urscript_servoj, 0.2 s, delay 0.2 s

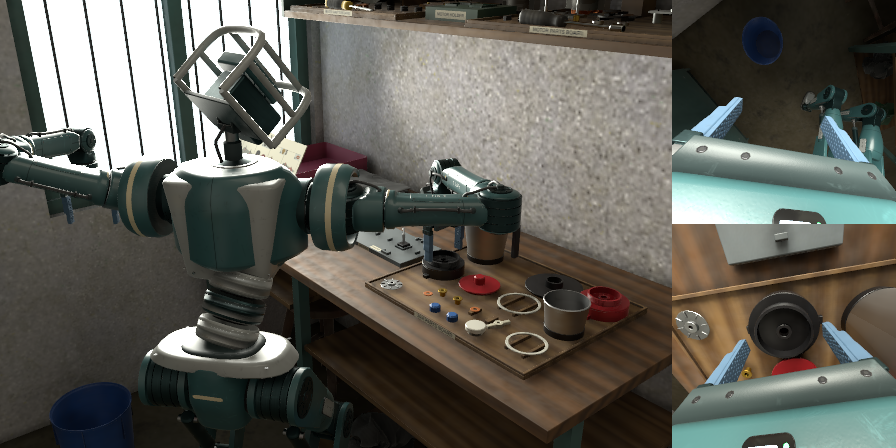R joints 96 87 -98 116 -91 88 -25, 358 -408 69, 0 0 -100, 81 -59 0, 102. L joints 56 131 -56 129 111 -82 13, 195 476 160, -1 0 -100, 17 -99 0, 110. Torso joints 272. Base. Camera -1211 -536 779, 90 23 -38, 24 -97 -3
servoj([1.6745, 1.5151, -1.7124, 2.0273, -1.5833, 1.5364, -0.4309]) # right
rq_move(19) # right
servoj([0.9817, 2.2831, -0.9760, 2.2557, 1.9350, -1.4387, 0.2321]) # left
rq_move(0) # left
set_torso([0.272])
set_base([0.000, 0.000, 0.0000])

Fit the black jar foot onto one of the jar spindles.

servoj([1.6368, 1.5118, -1.7326, 2.0239, -1.6112, 1.4847, -0.4287]) # right
set_base([0.000, 0.000, -0.0001])
